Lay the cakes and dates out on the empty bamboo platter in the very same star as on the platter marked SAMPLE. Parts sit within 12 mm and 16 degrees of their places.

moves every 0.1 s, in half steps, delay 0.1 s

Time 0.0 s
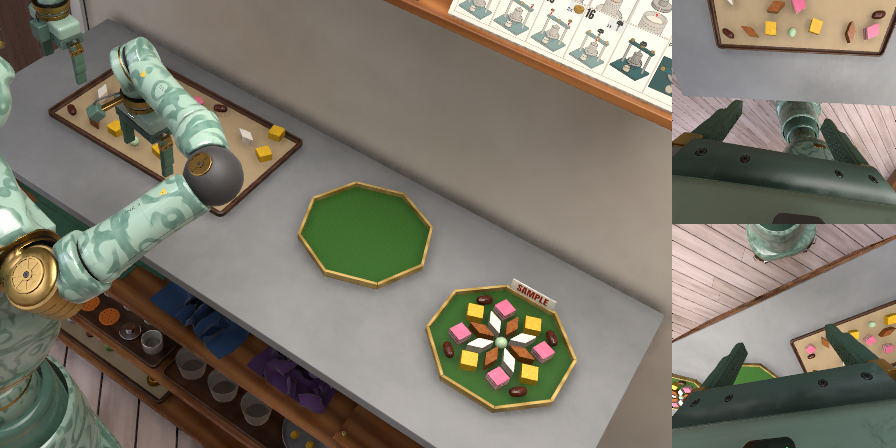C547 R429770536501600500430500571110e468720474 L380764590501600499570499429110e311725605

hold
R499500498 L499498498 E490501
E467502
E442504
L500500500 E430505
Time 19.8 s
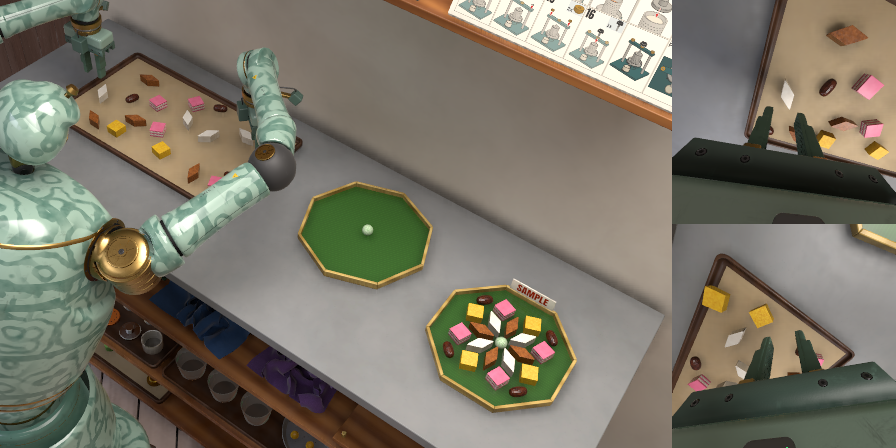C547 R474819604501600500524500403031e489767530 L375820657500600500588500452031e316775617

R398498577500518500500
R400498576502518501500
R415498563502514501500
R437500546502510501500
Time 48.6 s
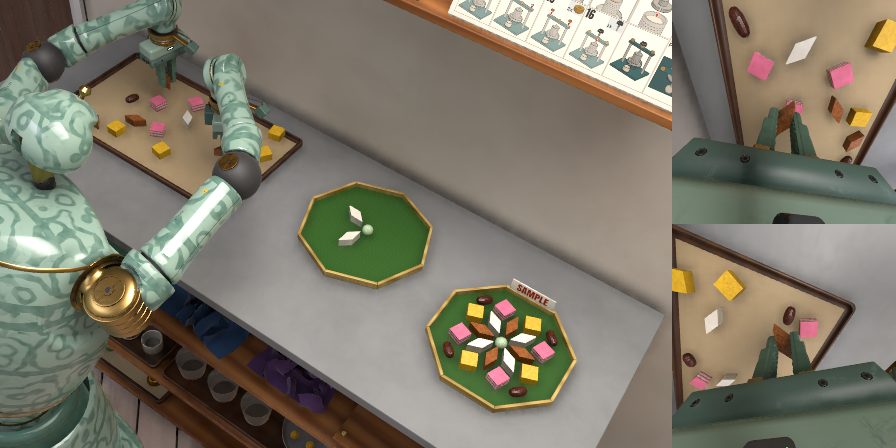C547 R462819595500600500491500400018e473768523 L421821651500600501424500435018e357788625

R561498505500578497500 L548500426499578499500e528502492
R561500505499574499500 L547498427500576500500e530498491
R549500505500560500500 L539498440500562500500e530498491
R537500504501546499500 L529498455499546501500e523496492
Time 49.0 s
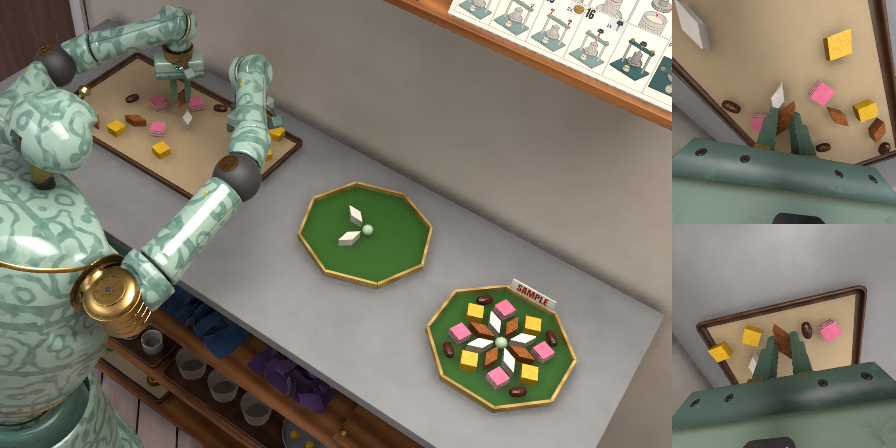C547 R475819596500600500439500421018e473770524 L431821635500600501401500487018e363789623

R518496502501524499500 L513498476497526500500e510494496
R504496499 L503498492499508499500
hold
R499500499499500499500
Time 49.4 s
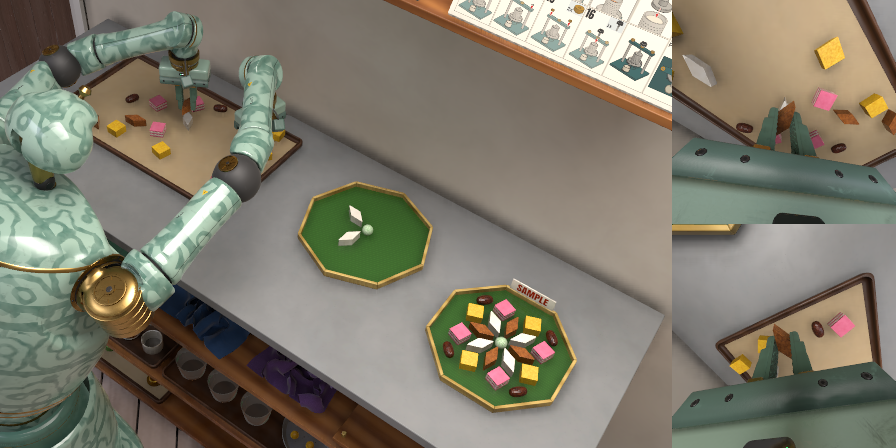C547 R478819597500600500427500431018e472771524 L434821631500600500400500503018e366788622

hold
hold
hold
B500496501
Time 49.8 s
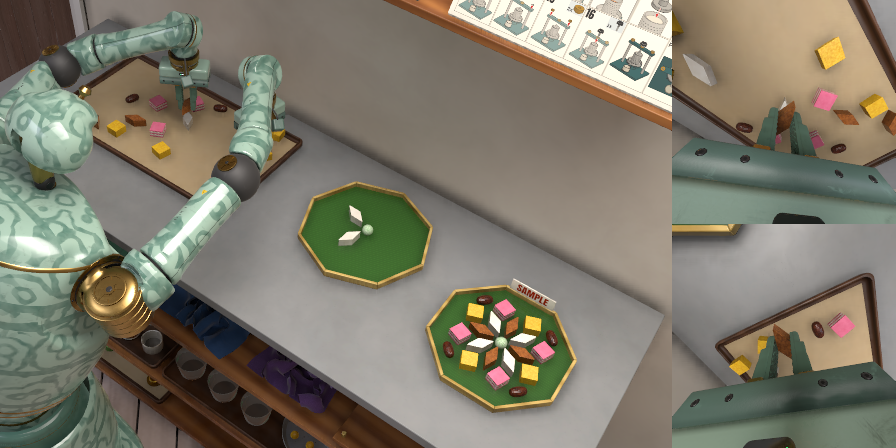C547 R478819597500600500427500432018e472771525 L434821631500600500400500503018e366788622

B501488503
B502479505
R503498497 B503470506
B503462508
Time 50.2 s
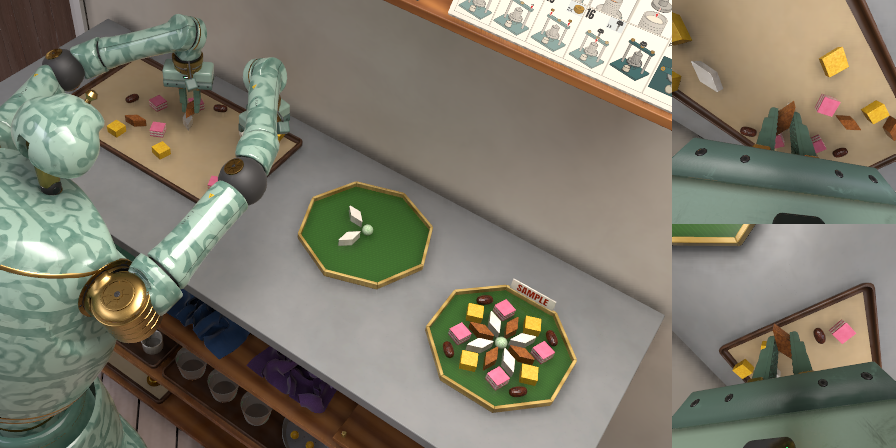C547 R482819594500600500428500431018e475771523 L437821628500600500400500502018e369788619

B504455509
B505447510
B505442512
B506437513
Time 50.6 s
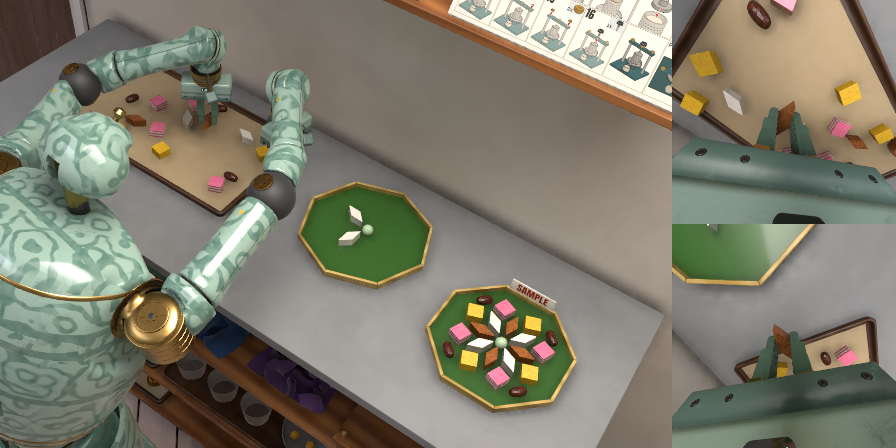C547 R498819583500600500430500428018e494771511 L452821615500600500400500498018e384788603

B506434513
B506432514
B507432514
B507432514
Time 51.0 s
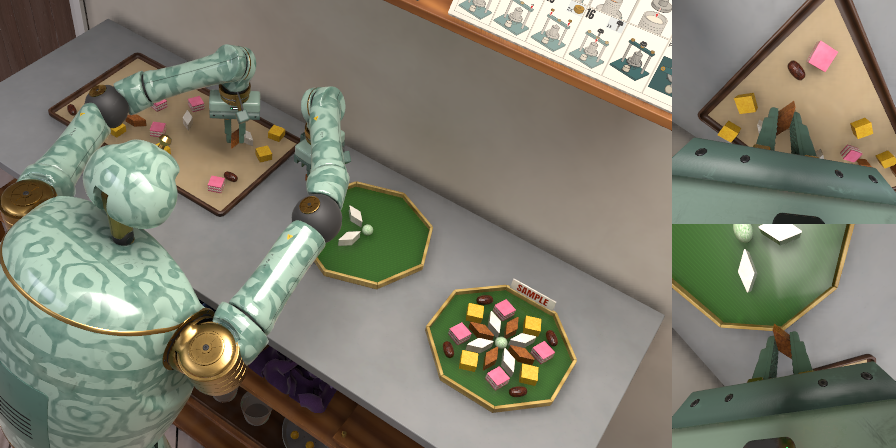C547 R516819571500600500433500426018e516771498 L469821601500600500400500494018e402788586

B506432514
B506435513
B506440512
B505445511
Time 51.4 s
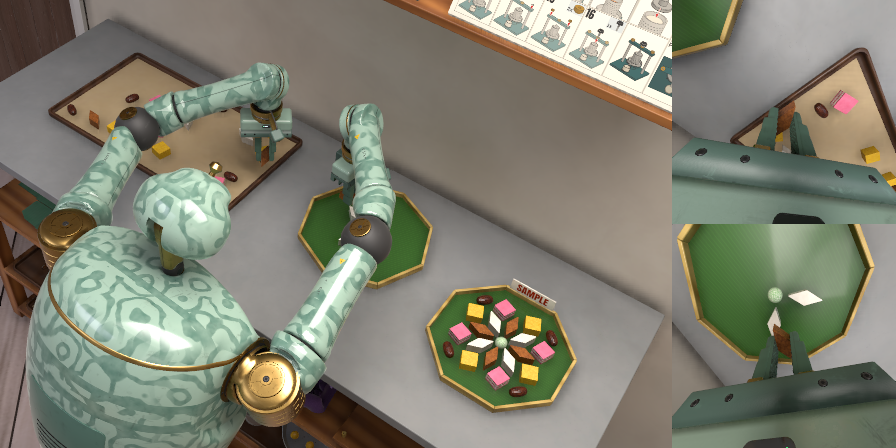C547 R533819560500600500436500423018e533771490 L485821589500600500400500491018e416788574

B504451510
B504458509
B503464507
B502473505
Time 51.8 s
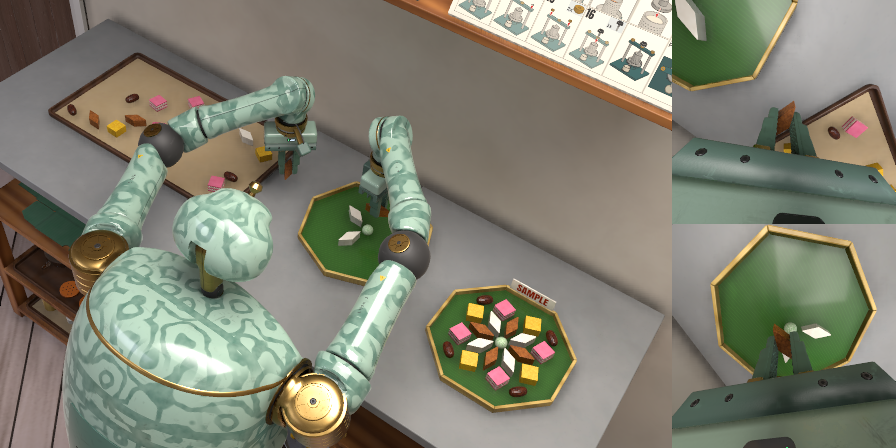C547 R547819553500600500438500421018e549771482 L498821580500600500401500488018e430788562

B501483503
B501491502
R497498500
hold
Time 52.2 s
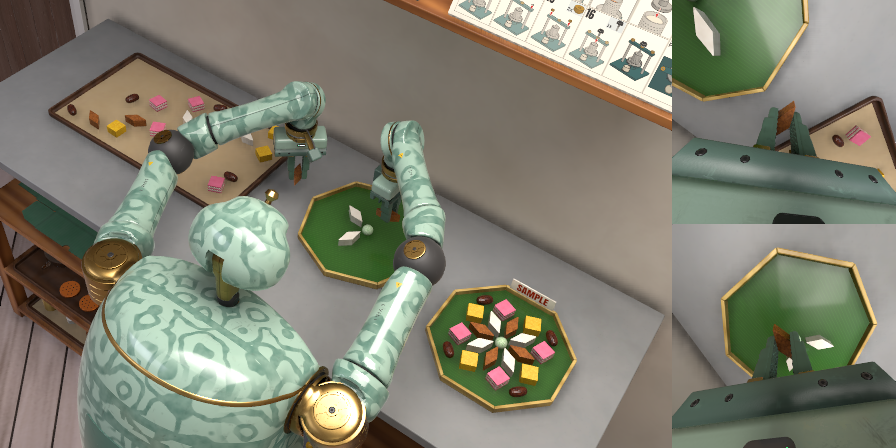C547 R551819551500600500439500421018e556771479 L502821577500600500401500487018e436788558

hold
hold
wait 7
R501498497
hold
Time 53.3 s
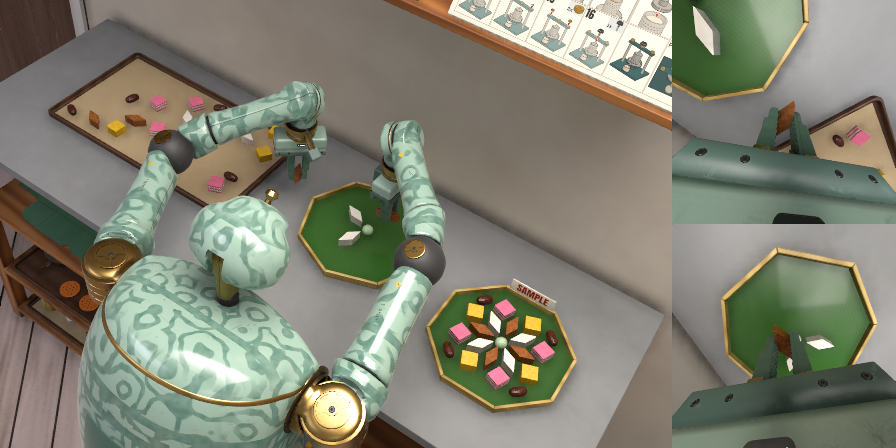C547 R551819551500600500439500421018e556771479 L502821578500600500401500487018e436788558

hold
hold
R506522498
R510548498
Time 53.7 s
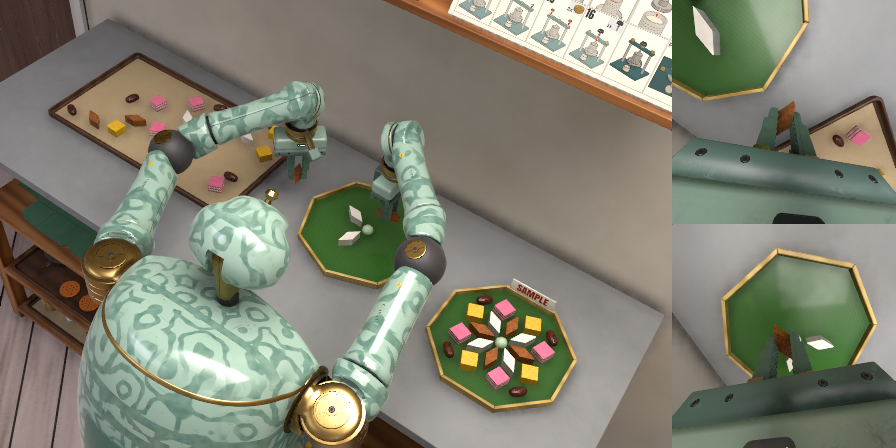C547 R551819551500600500439500421018e556771478 L502821578500600500401500487018e436788558

R508562497
R502560499
R499544498
R499528498
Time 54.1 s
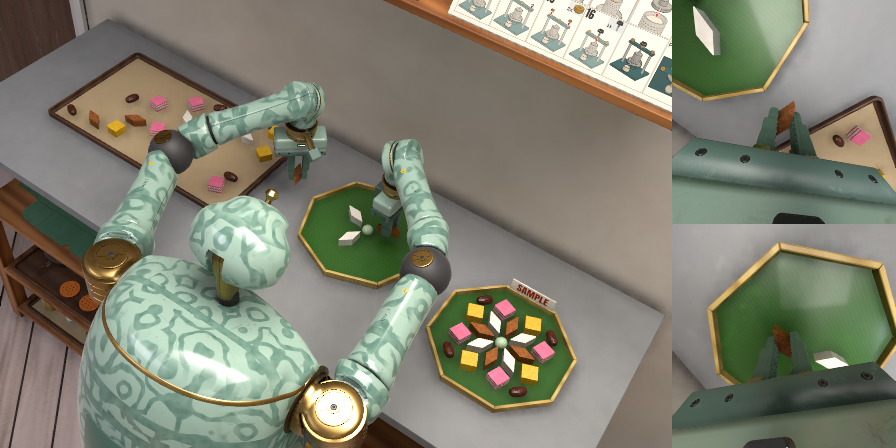C547 R553832550500600500439500421018e560778478 L502821578500600500401500487018e436788558

R499516498
R499508498501500502510
hold
hold
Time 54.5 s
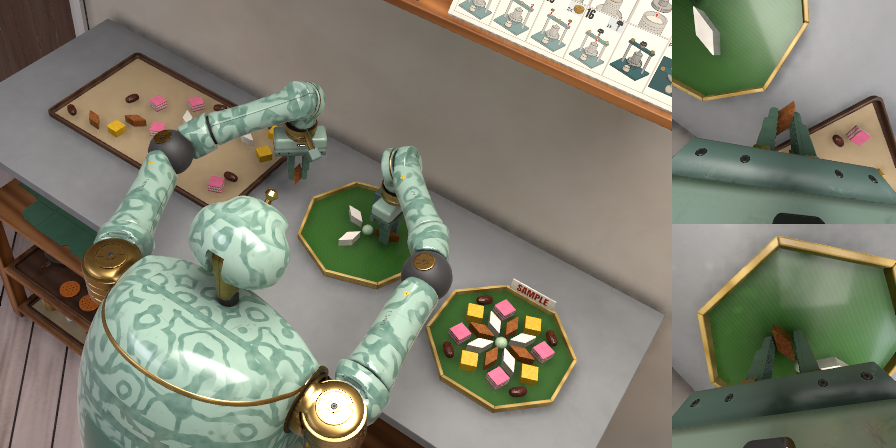C547 R553836550500600500439500421028e561780478 L502821578500600500401500487018e436788558

hold
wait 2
R499478498
R500454500
R503438498500502500500 L503498493
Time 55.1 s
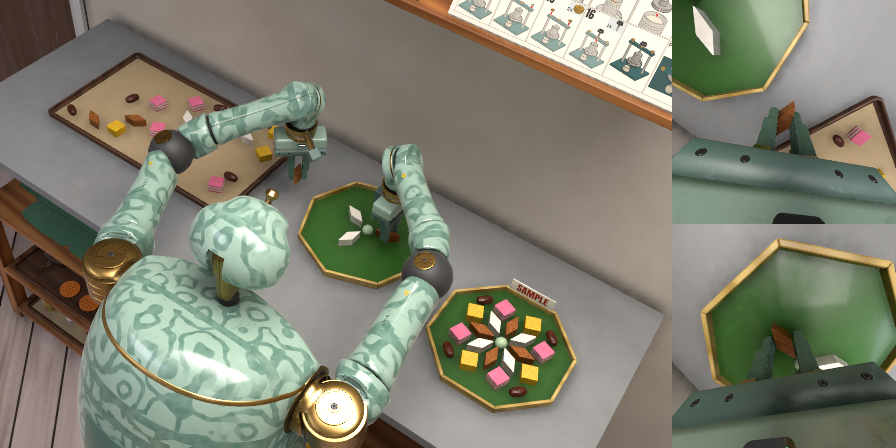C547 R553833550500600500439500421028e561779478 L502821578500600500401500487018e436788558

R510434493500506500503 L511498488
R535446483500520500500 L530498470
R558462472499534498500 L550498449
R574480463499542498500 L565498433
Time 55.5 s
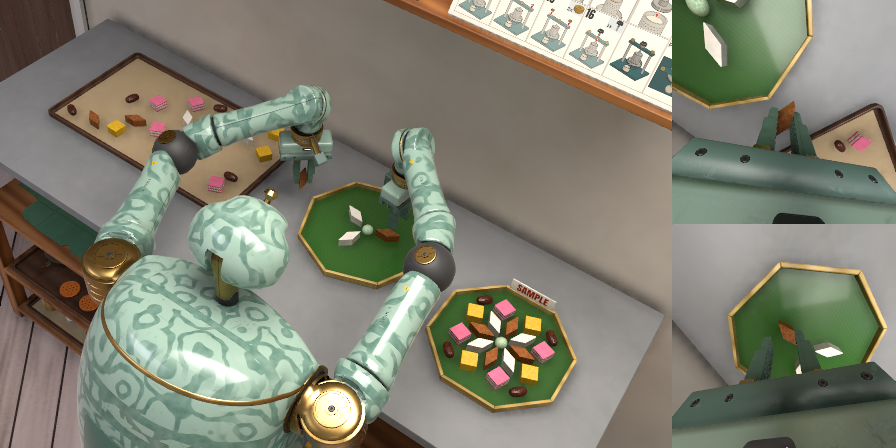C547 R558820548500600500431500428031e561772476 L506821573500600500401500487018e438787557

R584492459500548500500 L575496426
R588498458500552500500 L577496425
R586500460500552500500 L577498422
R585500458500552500500 L576498420
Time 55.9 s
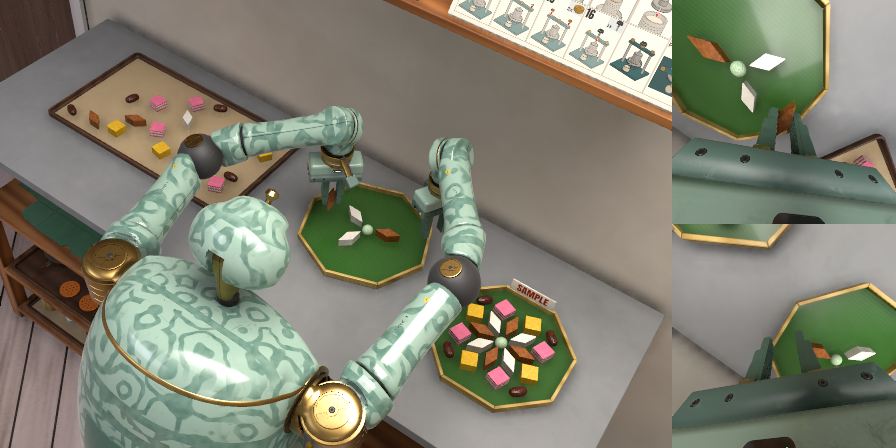C547 R579819539500600500407500463031e573771467 L525821555500600500401500487018e456784551

R584498459500548500500 L574498424
R571498465499540498500 L562498438
R551500475499530498500 L544498455
R527498486499518498500 L522498475
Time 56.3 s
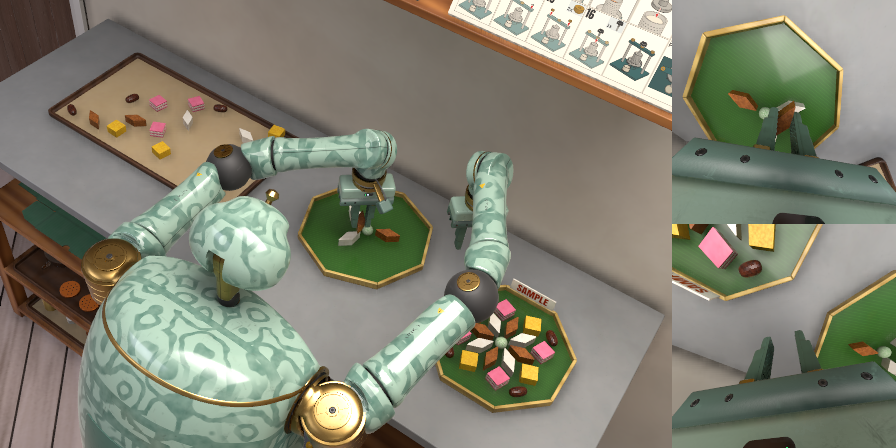C547 R595819532500600500400500493031e578772461 L539821541500600500401500487018e469783542

L506498491502500499500
hold
R497498499
hold
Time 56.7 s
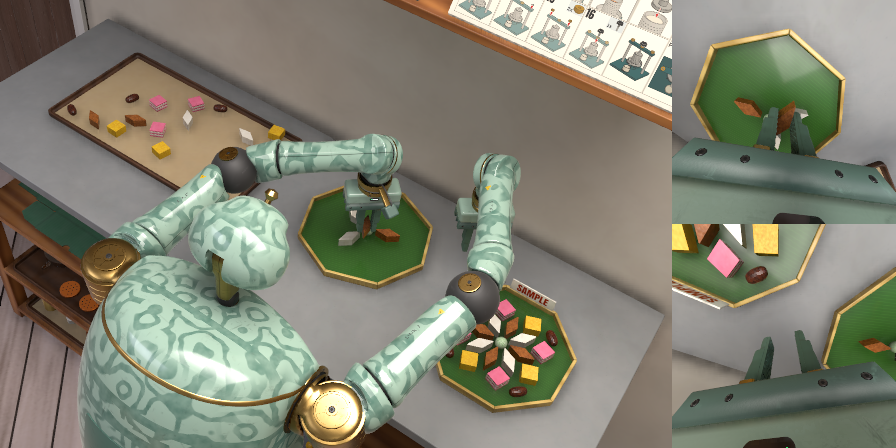C547 R596819531500600500400500496031e578772461 L539821541500600500401500487018e469782541

hold
hold
L498522501
L498544504500502500500e497542507
L498558504e497550507
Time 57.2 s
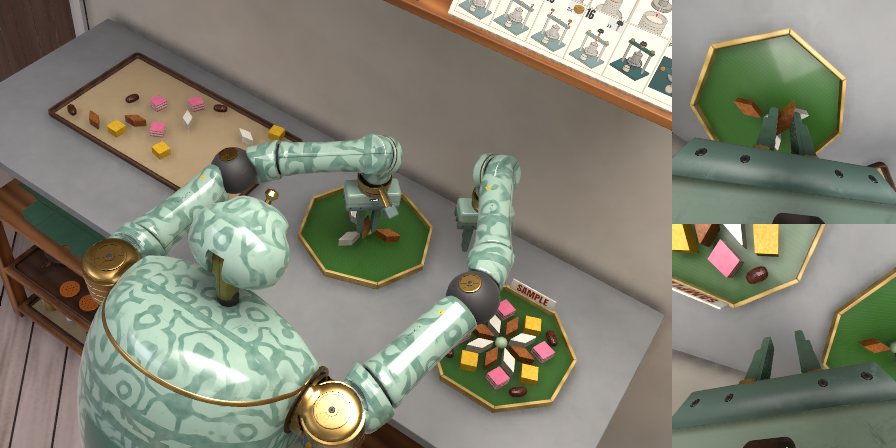C547 R596819531500600500400500495031e578772461 L539824541500600500401500487018e469787542

L498558501
L499544498
L501528497
L499516498
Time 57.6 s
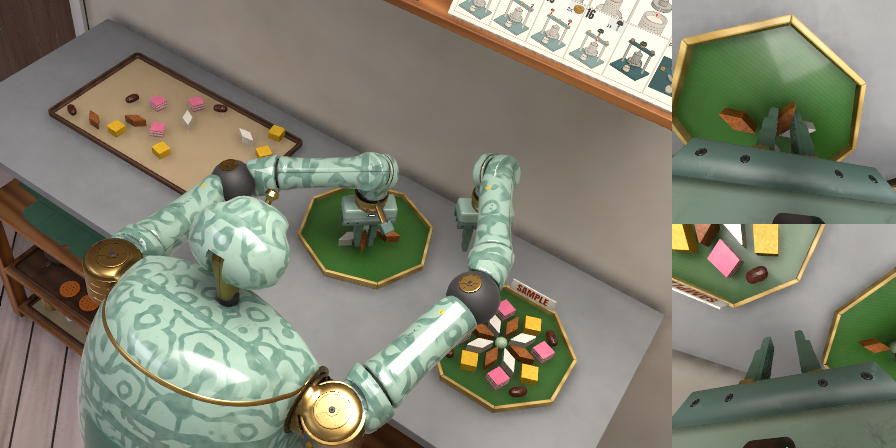C547 R596819531500600500400500495031e578772461 L539834541500600500401500488018e469793543

L499510498500500500507
hold
hold
hold
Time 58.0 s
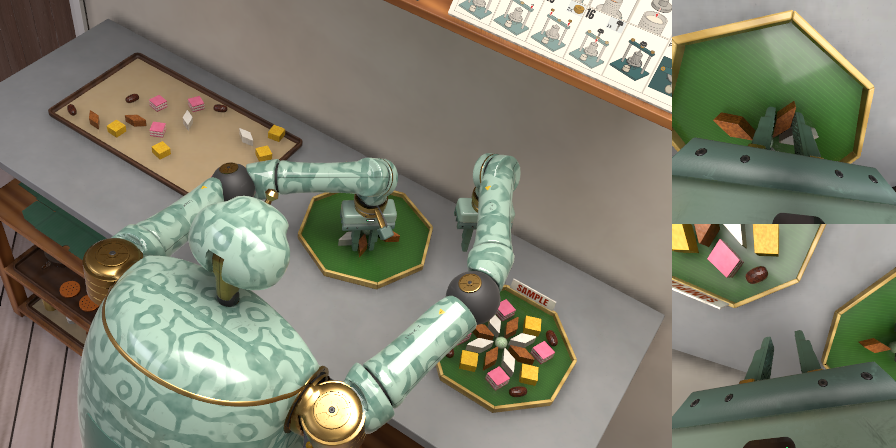C547 R596819531500600500400500495031e578772461 L539837541500600500401500488025e468795543

hold
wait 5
L501478497
L500454500
R496498501 L500438510500494500500
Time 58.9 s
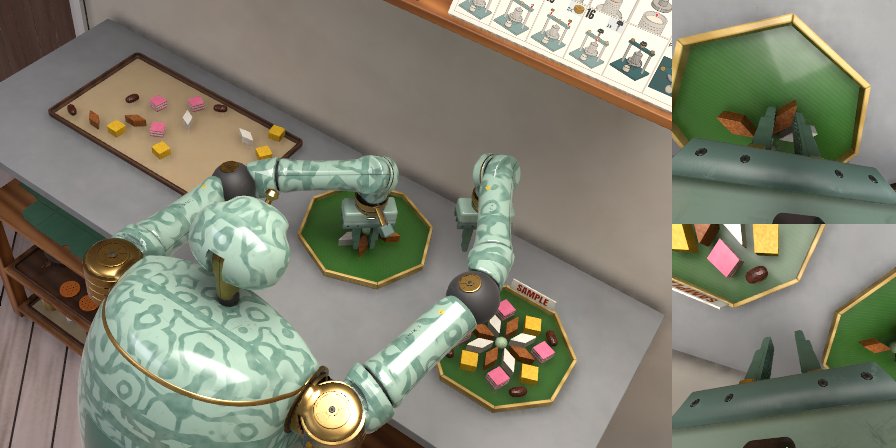C547 R596819531500600500400500495031e578772461 L540834541500600500401500488025e469794543

R491498504 L501434526500484500506
R482498513 L502446562500464500500
R475498517 L501464589500448500500
R482500513 L500482566500462500500
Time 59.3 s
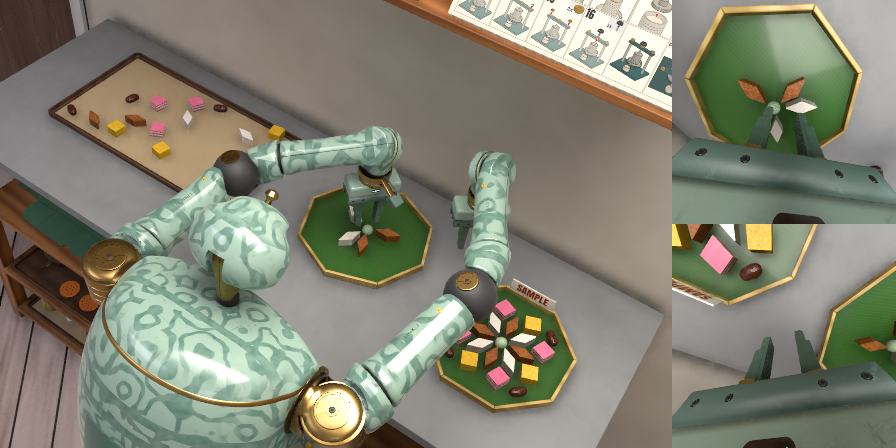C547 R592819534500600500400500495031e576772463 L540821554500600499407499464031e471783540

R493498505 L499494523502486499500
hold
hold
hold
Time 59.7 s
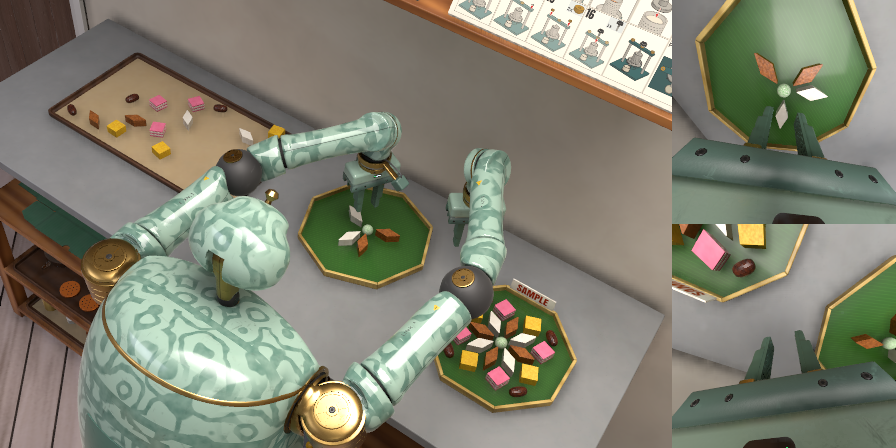C547 R592819534500600500400500495031e575772464 L540821557500600500409500458031e472782539

B501504503
B502513508
L497498502 B503522514
B504531521
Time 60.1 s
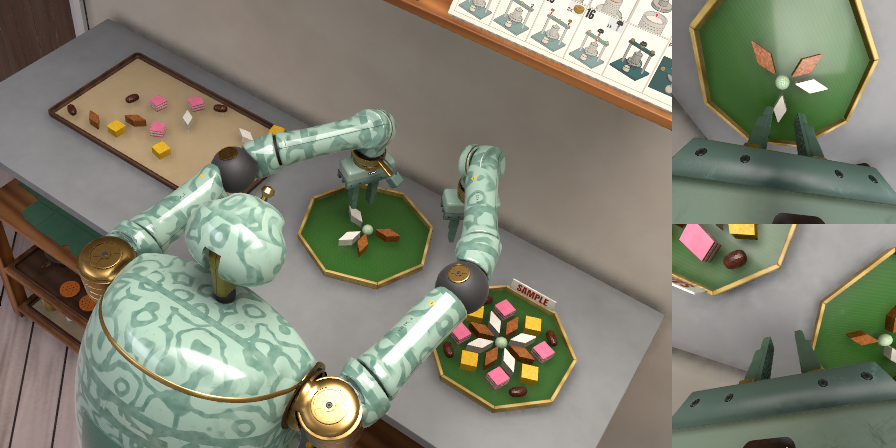C547 R585819541500600500400500493031e570772471 L533821562500600500410500456031e465782543

B505539526
B506547530
B507553535
B507558538
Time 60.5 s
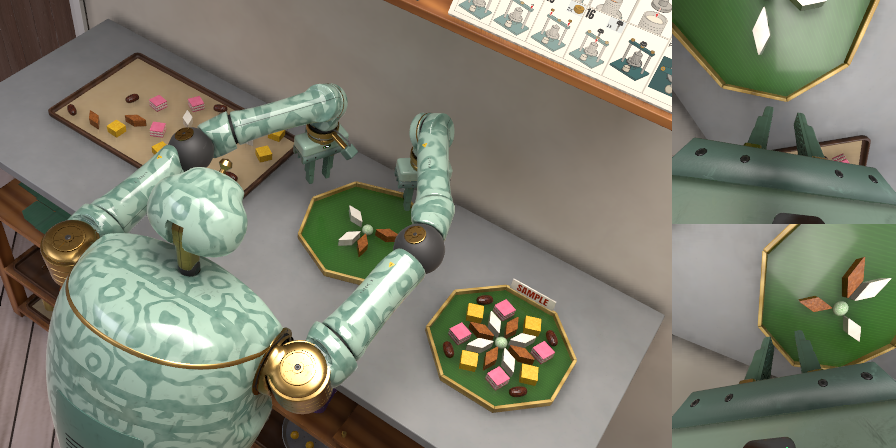C547 R562819562500600500401500485031e556772487 L509821580500600500414500449031e447782553

B507564541
B508567544
B508568545
B508569545
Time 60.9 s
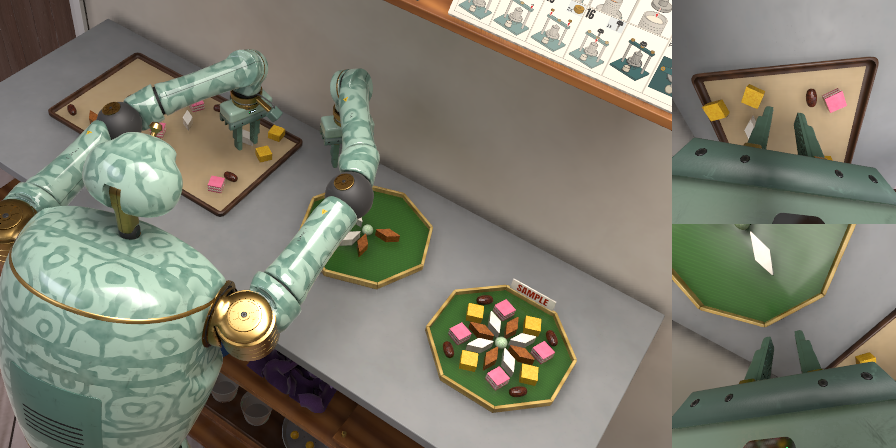C547 R515819598500600500404500471031e516772526 L459821607500600500422500437031e398782573

B508567543
B507565542
B507562541
B507557538
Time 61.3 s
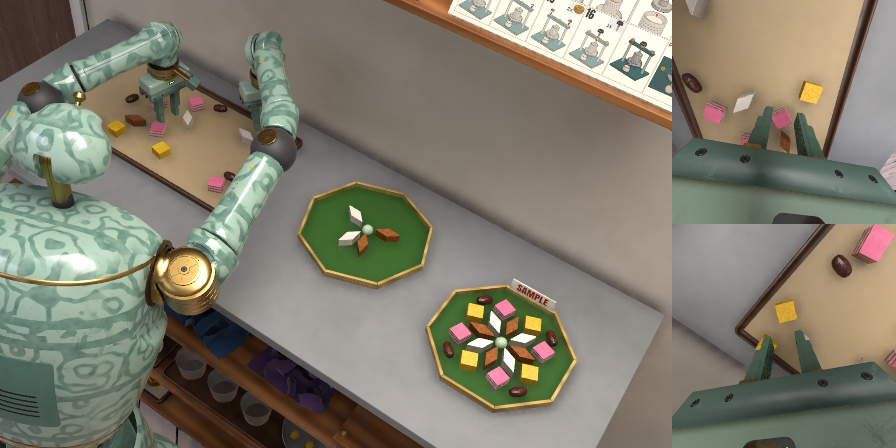C547 R469819623500600500409500459031e480772551 L413821625500600500431500428031e356782584

B507552534
B506545529
B505537524
B504528518
